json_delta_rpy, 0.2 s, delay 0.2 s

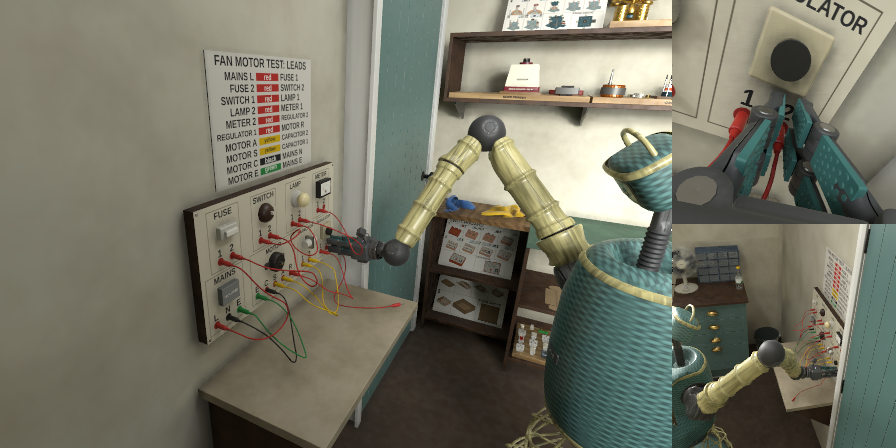R 827 -332 961, 93 -35 -10, -34 -93 11, 11. Base. Camera 617 922 1500, 15 -93 -34, -99 -17 2

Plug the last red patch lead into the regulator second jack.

{"arm": {"position": {"x": 3.2, "y": -0.6, "z": 0.4}, "grip": 0.00}}
